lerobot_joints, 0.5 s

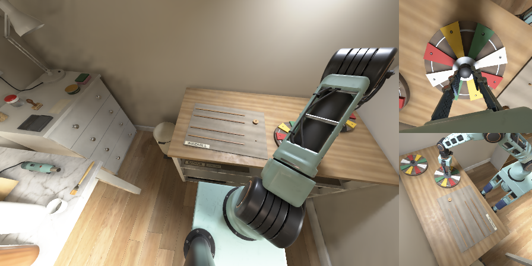R joints 26 57 -25 78 28 52 81, 480 -392 856, 1 1 -100, -65 76 0, 32. Torso joints 384. Base. Camera -11 144 1506, 53 8 -84, 14 -99 0
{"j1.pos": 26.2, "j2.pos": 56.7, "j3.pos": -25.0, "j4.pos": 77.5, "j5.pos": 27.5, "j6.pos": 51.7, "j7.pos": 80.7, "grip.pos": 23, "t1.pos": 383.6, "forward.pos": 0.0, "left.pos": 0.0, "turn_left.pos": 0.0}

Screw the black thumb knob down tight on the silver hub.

{"j1.pos": 19.7, "j2.pos": 59.8, "j3.pos": -36.2, "j4.pos": 77.5, "j5.pos": 39.1, "j6.pos": 55.4, "j7.pos": 129.2, "grip.pos": 0, "t1.pos": 383.7, "forward.pos": 0.0, "left.pos": 0.1, "turn_left.pos": 0.0}
